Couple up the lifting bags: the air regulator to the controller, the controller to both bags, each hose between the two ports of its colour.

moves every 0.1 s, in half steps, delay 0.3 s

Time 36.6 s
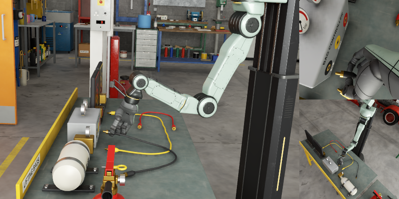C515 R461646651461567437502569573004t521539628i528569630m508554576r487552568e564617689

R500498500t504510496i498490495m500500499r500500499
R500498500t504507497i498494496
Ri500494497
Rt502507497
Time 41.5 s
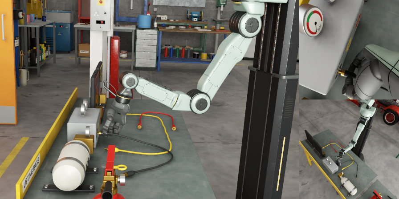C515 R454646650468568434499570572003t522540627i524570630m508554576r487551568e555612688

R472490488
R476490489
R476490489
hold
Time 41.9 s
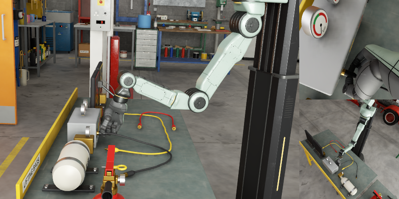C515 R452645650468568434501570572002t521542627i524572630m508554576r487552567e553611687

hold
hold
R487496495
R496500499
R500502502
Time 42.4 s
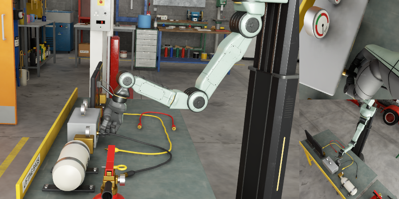C515 R452645650468568434501570572001t520543626i524573630m508554576r487552567e553611687

R502504502
R502504502
hold
hold
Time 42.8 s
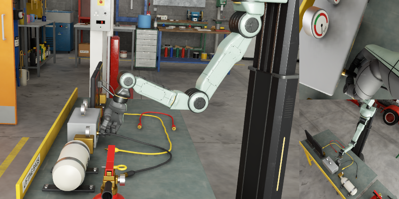C515 R452645650467567434499570571002t521542627i524572630m508554576r487552567e554612688

R500504502t503515492i504482491
R498504502t500501500i500499500
Rt500501500i500501500
R500498500502498500500t501501500i500501500
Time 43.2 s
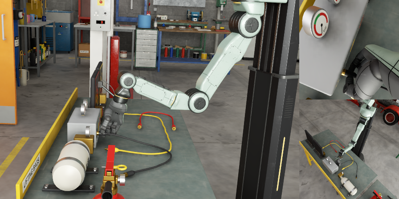C515 R452645650467567434499570572002t521541627i524571630m508554576r487552567e554612688

R514474503506494501500t501501499i500501499
R531446500512490502500t501500499
R547434469520482504500t500496499i500503499m500500501r500500501
R557436430527476508500t500491501i499506499m500499506r500498505
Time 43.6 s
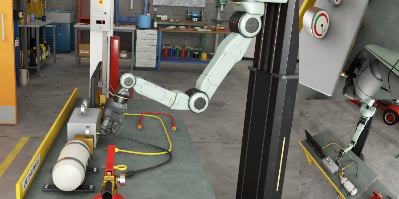C515 R453643651468569435497568573005t521540628i524575631m508554576r487552567e555612688

R558454404531474510500t501490503i499508500m500498509r500499506
R558472394531474510500t501493501m500498509r500499506
R559484392530472512500t501497500m500500507r500499506
R559492392530472514500r500498505
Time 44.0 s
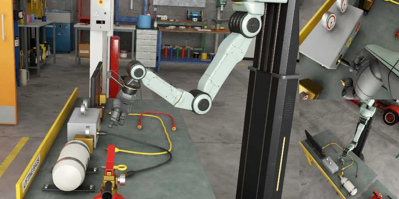C515 R465631639474578444481553583016t521532628i523581630m508552581r487550572e558612679

R559508392527474516500m500501503r500498504
R558524395525474515500r500499502
R555540401525474517500
R551550410523474519500
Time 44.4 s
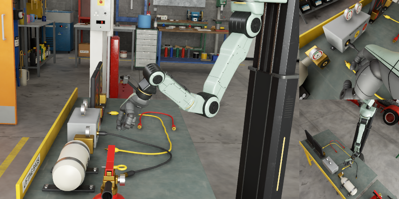C515 R478630616475587458460530586019t522529628i523583630m508552589r487548578e565611666

R543552427517476518500
R534546442513482515500
R525536458510488510500
R516526471505492507500
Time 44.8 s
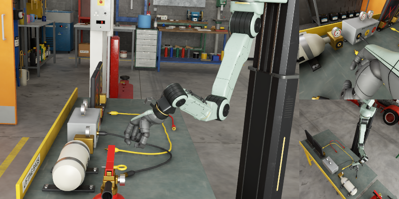C515 R489640597470590469441508580020t522529628i523583630m508553589r487548579e575612660

R509516486501496504500
R503506496500498500500
hold
hold
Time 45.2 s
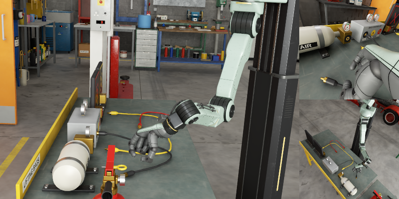C515 R493647590466590472435500576020t522529628i523583630m508553589r487548579e578612658

hold
R492504490
R482510478
R476518469500498500500
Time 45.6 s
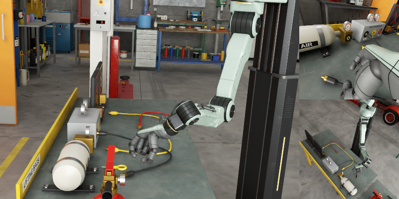C515 R493646590467590471435500576020t522529628i523583630m508553589r487548579e578612658

R474526468
R477528473
R484528480
R490524488
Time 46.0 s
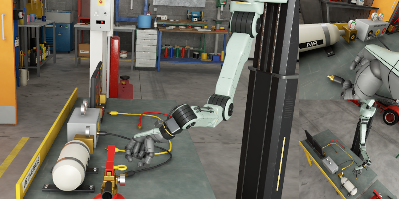C515 R488651584467590471435500576020t522529628i523583630m508553589r487548579e575608653

R495522495
R498518498
R500514500
hold
